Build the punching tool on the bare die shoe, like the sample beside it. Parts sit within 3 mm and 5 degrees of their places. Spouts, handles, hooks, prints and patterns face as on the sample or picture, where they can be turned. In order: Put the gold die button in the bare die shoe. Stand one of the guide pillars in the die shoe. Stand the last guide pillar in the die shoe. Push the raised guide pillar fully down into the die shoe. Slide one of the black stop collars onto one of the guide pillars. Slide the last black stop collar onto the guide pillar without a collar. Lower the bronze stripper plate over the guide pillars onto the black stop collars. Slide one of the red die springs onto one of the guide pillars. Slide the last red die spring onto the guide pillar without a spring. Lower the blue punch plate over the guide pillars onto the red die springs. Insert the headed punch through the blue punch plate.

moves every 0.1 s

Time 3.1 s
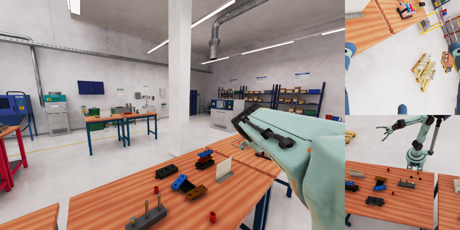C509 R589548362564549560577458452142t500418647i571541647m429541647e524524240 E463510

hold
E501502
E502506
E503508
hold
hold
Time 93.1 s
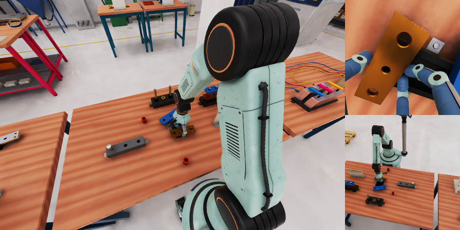C551 R511656350500600500474500597037t500442647i509506647m491506647e528522304 E480552

Ri494496499
Rt500512500i490493493m511493493
Rt500526497i477485480m525485481
Rt500538492i468480467m534480468
Rt500538491i469480467m533480467
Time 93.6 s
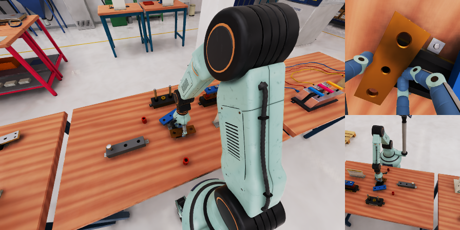C551 R511657350500600500474500597030t500445646i504505645m494505645e528522304 E480552

R500499500t500538491i468480467m533480468
R500497500
R500495500t500537492
R500489500
R500484500
R500477500
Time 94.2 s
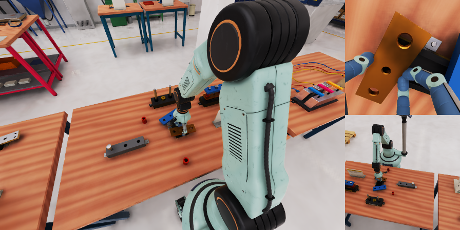C551 R511654350500600500474500597030t500446646i504505645m494505645e529520301 E480552

R500475500
R500480499
R500486500
R500491500
hold
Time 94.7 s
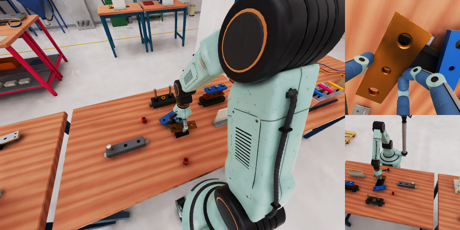C551 R511644350500600500474500597030t500446646i504505645m494505645e531516295 E480552

hold
hold
hold
R496495509503499501500
R491490519506499502500
R485486529509499504500
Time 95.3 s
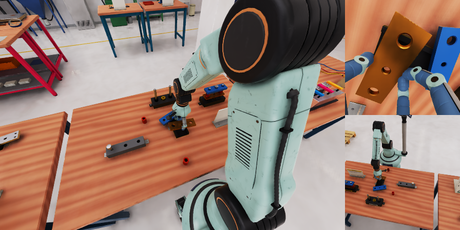C551 R509642355498600505473495596030t500446646i504505645m494505645e531516295 E480552

R482484535512498505500
R480482540514498505500
R480480541514498504500
R479480542511498503500
R479480542507499502500
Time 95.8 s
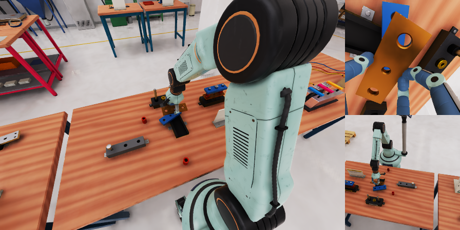C551 R498633377490596528471471591030t500445646i504505645m494505645e529517297 E480552

R479480543503499500500
R479481542498498498500
R478482544493498495500
R478483544489498493500
R479487541489499493500
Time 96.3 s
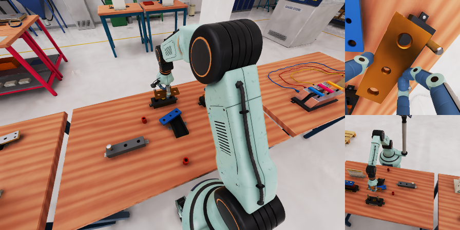C551 R486624401495598520467480592030t500445646i504505645m494505645e522531313 E480552

R482492537490499494500
R485495530492499496500
R488496524493499497500
R492496515496499498500
hold
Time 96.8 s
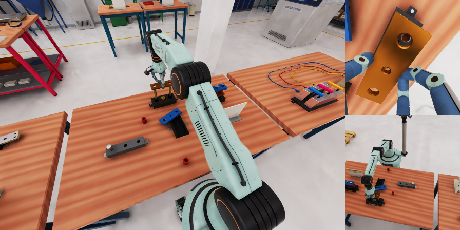C551 R479623414503600504465497594030t500446646i504505645m494505645e513561332 E480552

R500496501
hold
hold
R501505501499501499500
R502512501498502498500
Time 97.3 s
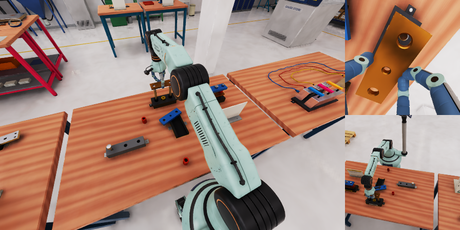C551 R479623416503600504465497594030t500446646i504505645m494505645e512563333 E480552

R502514500
R501513499
R500518499499500500500
R500525500
R500532500
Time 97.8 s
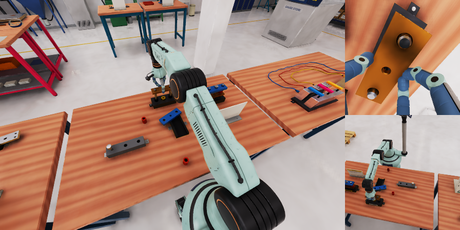C551 R479634416504600502466500594030t500446646i504505645m494505645e512567335 E480552

R500532499499500499500
R500528499
R500522500t500528495i474483477m526483477
R500511500t500510500i490494494m510494494
Rt500499500i501501500m499500500
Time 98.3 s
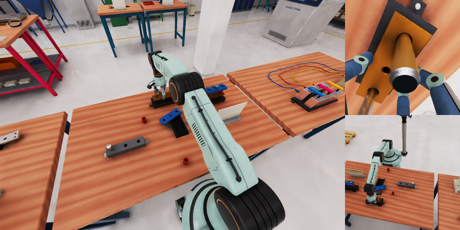C551 R479648416505600502466500594031t500445646i504505646m494505645e511571336 E480552

Rt500497500i502501500m497501500
Rt500496500i504502500m496502500
Rt500483500i524512500m476513500
Rt500474500i548525499m454525500
Rt500480500i546524499m456524500
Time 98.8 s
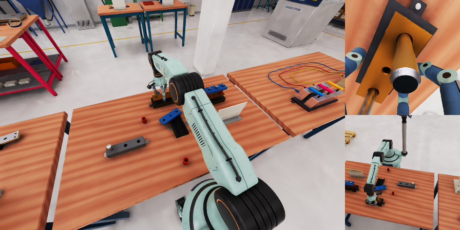C551 R479648416505600501466501594075t500427647i526517648m472517647e511571336 E480552

Rt500492500i529515499m472515499
R500499500t500503500m490505499
R500492499t500507500
R500482499t500510500
R496472492502499502500t500510500
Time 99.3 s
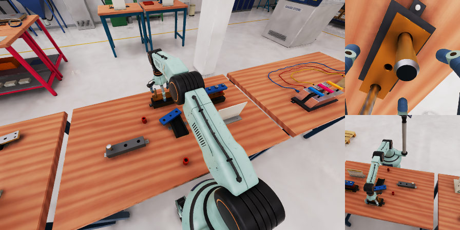C551 R479644415505600501466501594118t500425647i555532647m446532647e511570336 E480552

R492464483505497503500t500510500
R488466472507495504500t500508500
R484473464510494506500t500502500i498499500m502499500
R481479458511493508500t500511500i490494500m510494500
R481485456511493508500t500511500i490494500m510494500
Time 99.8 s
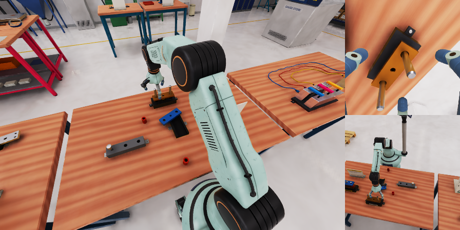C551 R471628400494598517458482589106t500437647i552530647m448530647e514537317 E480552

R480495456511492508500t500510500i490494500m510494500
R480506456511492508500t500506500i490494500m510494500
R482517458509493507500t500505500i490494500m510494500
R482524460506493506500t500506500i490494500m510494500
R482526464503494503500t500507500i490494500m510494500
